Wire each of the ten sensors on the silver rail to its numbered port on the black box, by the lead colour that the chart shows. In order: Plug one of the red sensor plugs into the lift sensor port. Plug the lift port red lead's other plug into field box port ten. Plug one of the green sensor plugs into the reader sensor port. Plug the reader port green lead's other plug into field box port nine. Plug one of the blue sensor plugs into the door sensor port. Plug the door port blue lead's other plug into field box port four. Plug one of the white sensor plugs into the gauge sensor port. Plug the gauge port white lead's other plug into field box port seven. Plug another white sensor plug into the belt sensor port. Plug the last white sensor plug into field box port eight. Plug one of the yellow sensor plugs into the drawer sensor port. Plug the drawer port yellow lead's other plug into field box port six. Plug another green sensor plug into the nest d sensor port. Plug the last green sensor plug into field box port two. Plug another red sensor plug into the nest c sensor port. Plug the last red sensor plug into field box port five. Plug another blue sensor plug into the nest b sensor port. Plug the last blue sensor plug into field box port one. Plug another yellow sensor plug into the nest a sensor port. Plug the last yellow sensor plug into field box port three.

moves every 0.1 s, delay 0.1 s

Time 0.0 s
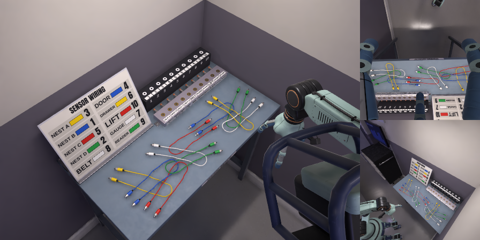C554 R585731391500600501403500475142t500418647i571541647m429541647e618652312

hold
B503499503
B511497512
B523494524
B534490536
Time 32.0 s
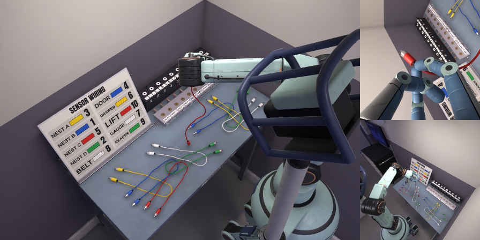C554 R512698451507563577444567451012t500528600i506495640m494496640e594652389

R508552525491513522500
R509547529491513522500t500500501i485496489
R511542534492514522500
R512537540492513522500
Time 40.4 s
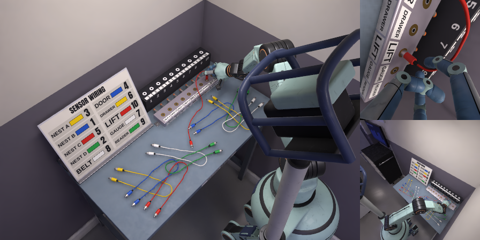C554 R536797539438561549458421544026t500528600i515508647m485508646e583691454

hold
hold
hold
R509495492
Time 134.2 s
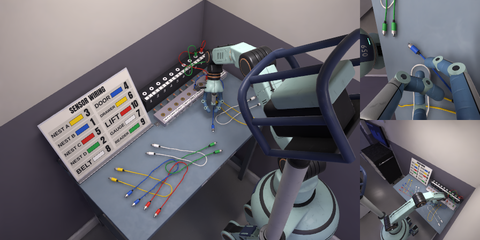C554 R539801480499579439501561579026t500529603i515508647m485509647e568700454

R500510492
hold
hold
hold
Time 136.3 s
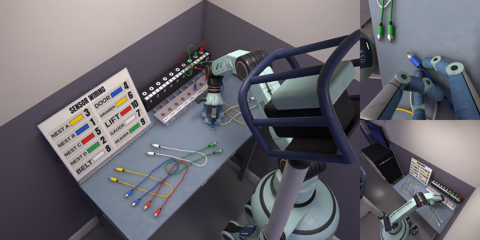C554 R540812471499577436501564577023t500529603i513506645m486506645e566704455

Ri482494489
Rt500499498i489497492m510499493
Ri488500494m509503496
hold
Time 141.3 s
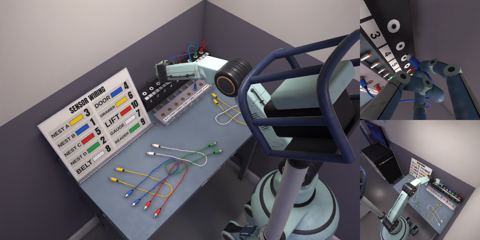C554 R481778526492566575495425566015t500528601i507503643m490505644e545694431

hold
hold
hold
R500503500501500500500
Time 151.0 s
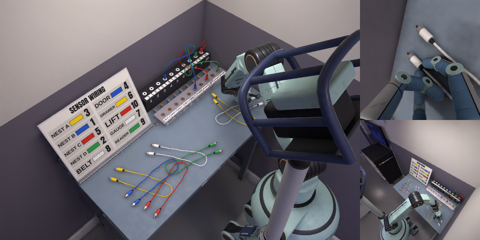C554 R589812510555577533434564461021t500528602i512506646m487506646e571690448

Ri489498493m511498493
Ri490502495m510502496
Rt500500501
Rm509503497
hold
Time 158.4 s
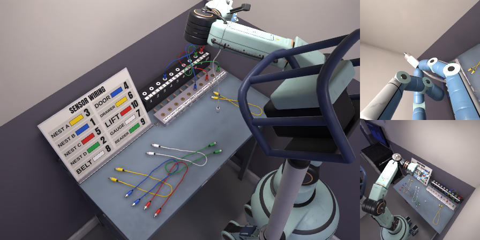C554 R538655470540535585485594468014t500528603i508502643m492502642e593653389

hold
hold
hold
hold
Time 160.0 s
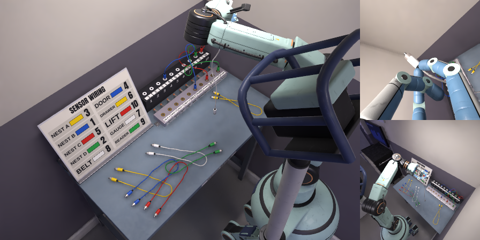C554 R538655470540535585485594468014t500528603i508502643m492502642e593653389

hold
hold
hold
hold
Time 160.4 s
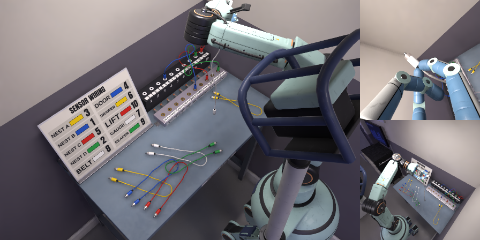C554 R538655470540535585485594468014t500528603i508502643m492502642e593653389

hold
hold
hold
hold
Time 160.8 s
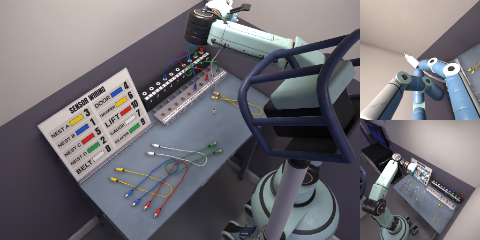C554 R538655470540535585485594468014t500528603i508502643m492502642e593653389

R500502500
R501512500
R501524500500501502500
R501533500499505510500
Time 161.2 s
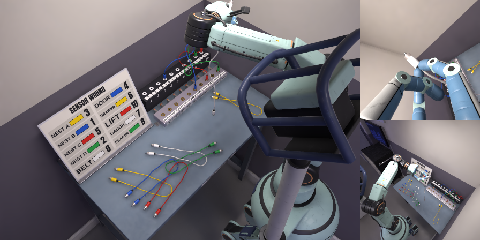C554 R538658470540535585485594468014t500528603i508502643m492502642e594653389

R500540501497509519500
R500549502495510523500
R501556503495511525500
R502561506495512526500
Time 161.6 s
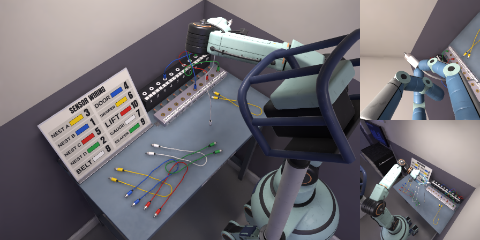C554 R538679471539550577456584468014t500528603i508502643m492502642e594652389

R502562509495512525500
R502561514495512526500
R502558518495511526500
R503555522495511526500
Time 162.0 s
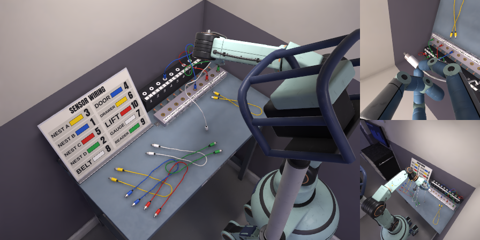C554 R539707476529568567423558475014t500528603i508502643m492502642e595652389

R504551527495512527500
R504546532495512527500
R504543537496511526500
R505541542496511526500
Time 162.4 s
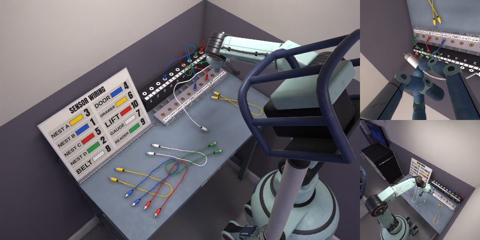C554 R540727486513580558405526486014t500528603i508502643m492502642e592653392

R505539546496511526500
R505538550496511526500
R505537551496511526500
R505535549497511525500
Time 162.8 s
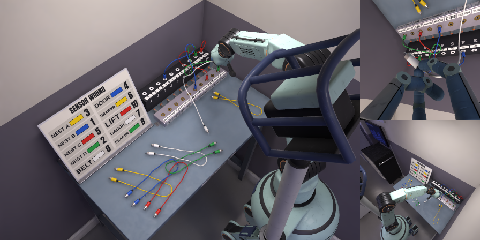C554 R541747508488585551402483506013t500528603i508502643m492502642e587656404

R505533545498510523500
R504532539498510522500
R503532534498509521500
R502533531498508521500
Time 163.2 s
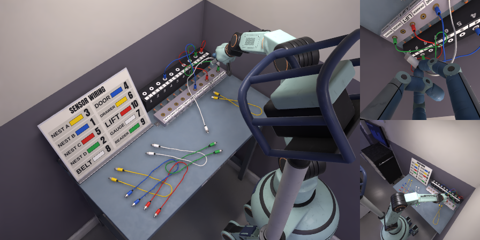C554 R542760525470581550413455521014t500528603i508502643m492502642e584664423

R502536529498508520500
R502538528498509520500
R502537526499508520500
R501534523499507518500
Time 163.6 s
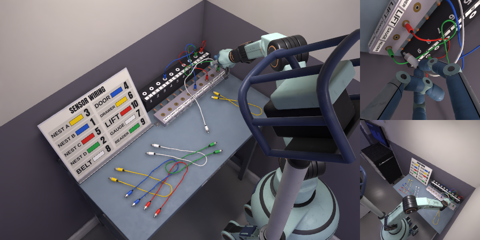C554 R543778538453571551437432537013t500528603i508501643m492502642e585675439

R500529519499507516500
R500523514499506515500
R500515508500503510500
R500509505
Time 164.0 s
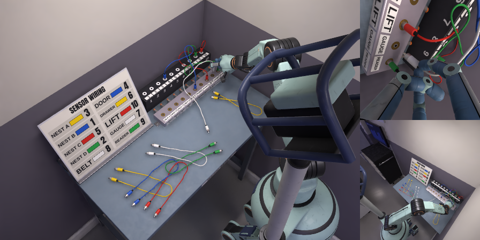C554 R544790546443561555458421545013t500528603i508501643m492502642e586687452

hold
R499500501501500500500
hold
hold
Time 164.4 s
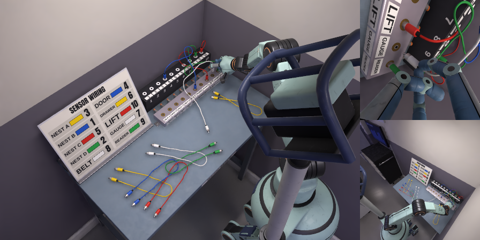C554 R544791547442560555460420544013t500528603i508501643m492502642e587690454

hold
hold
R501503499501500501500
R501507499502500502500
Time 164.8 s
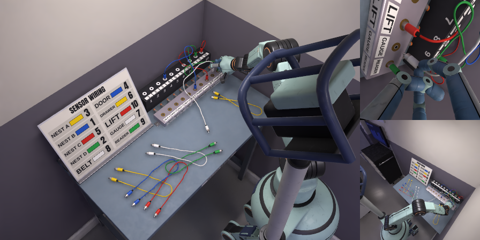C554 R543791547442559555460420544013t500528603i508501643m492502642e587690454

R501509500502500502500
R502509500502500502500
R502507499502500502500
R501505499501500502500
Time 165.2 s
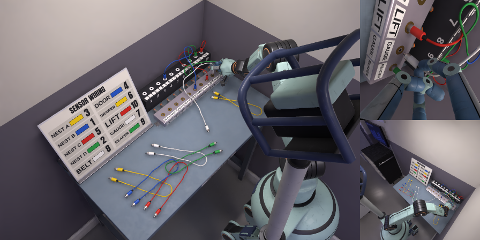C554 R544795547440556557462417542013t500528603i508501643m492502642e587692456

hold
hold
R500500500
hold
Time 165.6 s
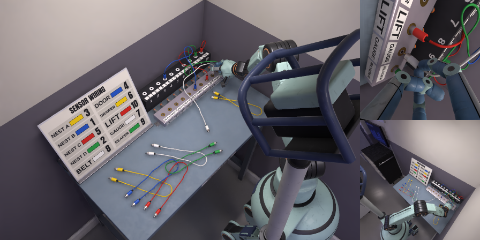C554 R544796546439555557463417541013t500528603i508501643m492502642e587693456

hold
R500502500501500500500
R500504500502500500500
R500504500
R500503500
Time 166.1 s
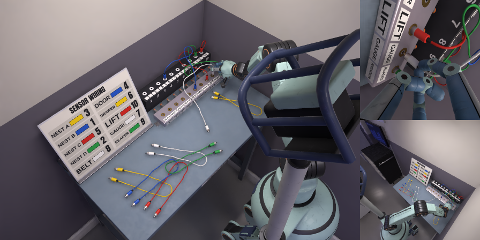C554 R544797546439554558463416540013t500528603i508501643m492502642e587694457

R500504500
R500506500
R500508499
R501510499
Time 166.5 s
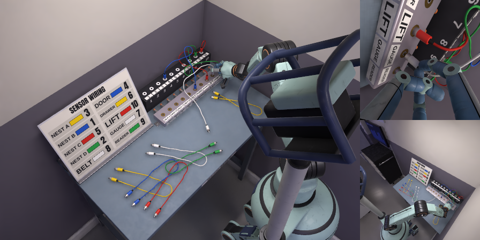C554 R544798546439554559464416539014t500528603i507502643m492503642e587695458

R501511499
R501512499t500500498
R501513499t500500497i484492489
R501515499t500500498i484489489m516490489
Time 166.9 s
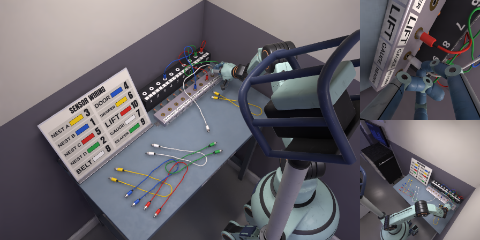C554 R545799546439553559464415539017t500528603i507507644m492507643e587696458

R501516499i484489489m516490489
R501517499
R500516499t500500501
R500514499498500499500
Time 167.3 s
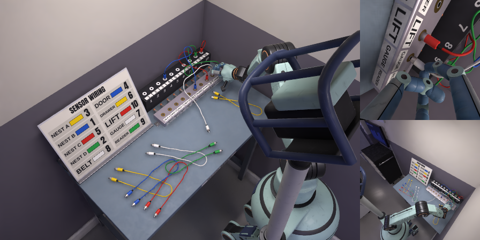C554 R545801546438552559465415538024t500528600i508514645m492514644e587698459

R499510500
R499506501
R498500501
R498496501
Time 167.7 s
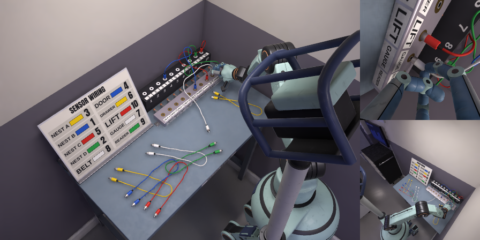C554 R545801546438552559465414538023t500528601i508513645m492513644e587698459

R498497501
R499498501t500500499
R500499500i484494490m516495490
hold
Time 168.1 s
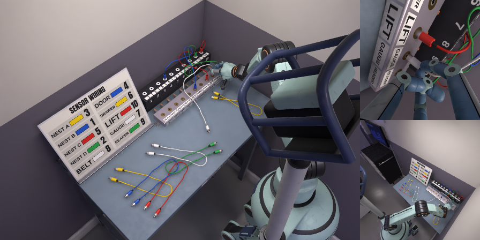C554 R544799546439553559464415539015t500528601i507504643m492505643e587696458

Rt500500501i484496490
Rt500500502
hold
hold
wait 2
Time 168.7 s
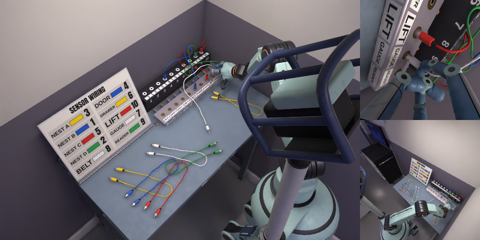C554 R544799546439553559464415539015t500528602i507504643m492505643e587696458

R500498500
R500495500
R500493500
R500494500
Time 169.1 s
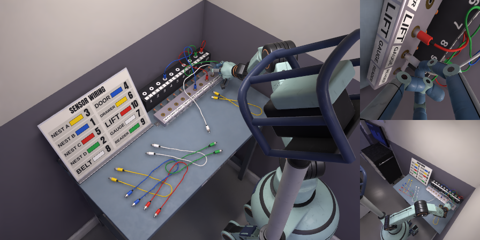C554 R544798546439554558464416539012t500528602i506502642m493503642e587695458

R500496500
hold
hold
hold
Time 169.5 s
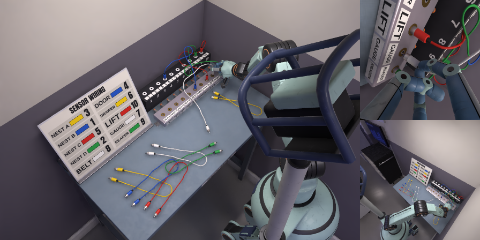C554 R544796546439553558464416539012t500528602i506502642m493503642e587694457

R500500499503500504500
R501500498507500507500
R502500499507500507500
R502500499505500506500
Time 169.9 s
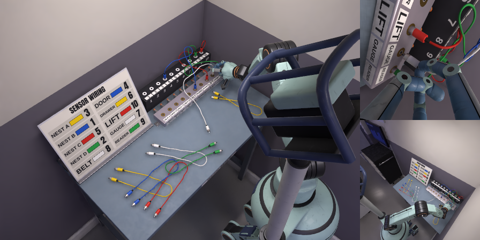C554 R544796546436547561468412535012t500528602i506502642m493503642e588695458

R501500499503500503500
hold
hold
hold
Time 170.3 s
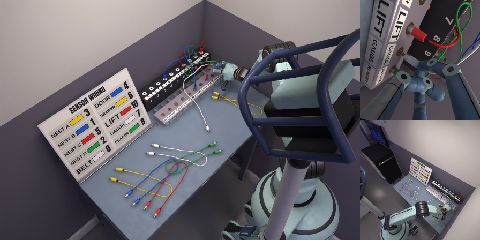C554 R545796546434541563473409531012t500528602i506502642m493503642e588697459

hold
hold
hold
R501502500500500501500
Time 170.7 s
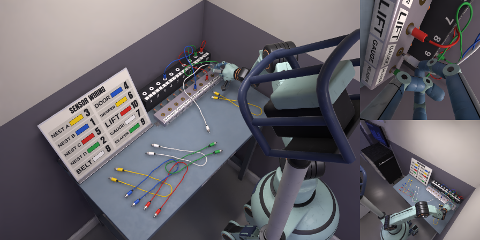C554 R545796546434541563473409531012t500528602i506502642m493503642e588697459

R501504500500500502500
R500504501
R500504501
R500504500
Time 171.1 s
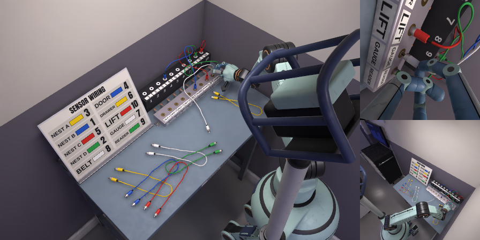C554 R545797546433540563475408531012t500528602i506502642m493503642e589698460

R501505499
R501506500
R501507500
R500508500
